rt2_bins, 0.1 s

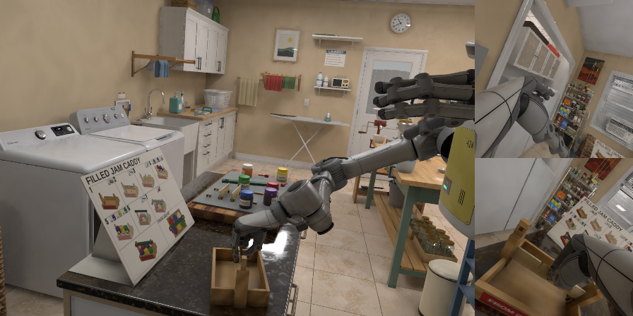R 644 146 994, 20 3 -98, 95 26 20, 0, tips 18 44 133, 18 57 135, 7 49 68, -11 46 60. L 390 470 1434, 86 -37 -34, -49 -78 -40, 104, tips 9 10 133, 25 -112 135, 6 -113 135, -11 -113 131. Base. Camera 498 975 1465, 20 -95 -23, -97 -23 9

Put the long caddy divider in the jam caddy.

0 128 128 127 128 128 128 254 128 127 128 128 128 128 128 128 128 128 128 128 128 128 128 128 128 128 0 128 128 128 128 128 128 128 128 128 128 128 128 128 128 128
